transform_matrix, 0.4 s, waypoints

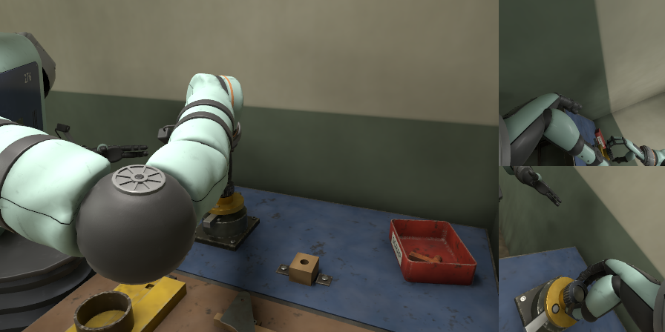R 420 -30 99, 0 -1 -100, 27 96 -1, 35, tips 12 16 104, 20 63 105, 5 64 105. L 220 210 104, 55 -78 31, -84 -49 24, 81, tips 13 10 103, 18 -89 104, 3 -90 105. Camera 361 -676 394, 16 92 -37, 98 -18 -3
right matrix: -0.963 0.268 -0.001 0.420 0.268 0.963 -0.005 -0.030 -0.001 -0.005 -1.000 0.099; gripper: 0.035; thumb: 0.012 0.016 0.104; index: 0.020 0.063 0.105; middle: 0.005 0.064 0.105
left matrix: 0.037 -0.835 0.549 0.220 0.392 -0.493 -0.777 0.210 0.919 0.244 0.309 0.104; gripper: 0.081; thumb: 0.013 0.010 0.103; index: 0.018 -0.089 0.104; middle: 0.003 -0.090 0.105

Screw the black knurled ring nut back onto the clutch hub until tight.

right matrix: -0.454 0.891 -0.006 0.421 0.891 0.454 -0.001 -0.030 0.002 -0.006 -1.000 0.098; gripper: 0.020; thumb: 0.014 0.032 0.101; index: 0.019 0.054 0.104; middle: 0.005 0.055 0.103
left matrix: 0.037 -0.834 0.550 0.220 0.392 -0.494 -0.776 0.210 0.919 0.244 0.309 0.104; middle: 0.003 -0.089 0.105
